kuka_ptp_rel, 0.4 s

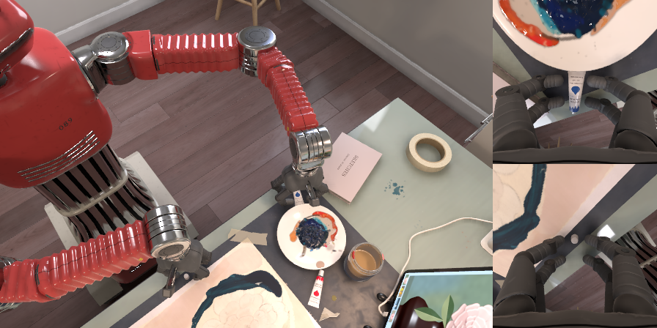R joints 103 -3 -78 69 82 -100 -154, 576 104 766, 1 0 -100, -70 -71 -1, 30, tips 18 -23 147, 18 23 147, -18 21 147, -18 -24 147. L joints 101 62 -80 87 -93 96 -91, 591 434 750, 1 0 -100, -44 -90 0, 31, tips 18 24 130, 18 -23 130, -18 -23 130, -18 23 130. Torso joints 201. Camera 834 84 1603, -40 31 -86, 62 79 -1

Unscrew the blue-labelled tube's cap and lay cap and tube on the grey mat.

R: PTP_REL {A1 1.49, A2 -0.25, A3 1.22, A4 -0.32, A5 0.87, A6 -1.56, A7 0.02}
R: GRIP(27.9)
R: SET_thumb({thumb_x 0.2, thumb_y 3.2, thumb_z -1.0})
R: SET_index({index_x 0.0, index_y -1.6, index_z 0.0})
R: SET_ring({ring_x 0.0, ring_y 2.3, ring_z 0.3})
L: PTP_REL {A1 1.64, A2 -0.12, A3 0.87, A4 -0.10, A5 0.59, A6 2.34, A7 0.06}
L: GRIP(30.8)
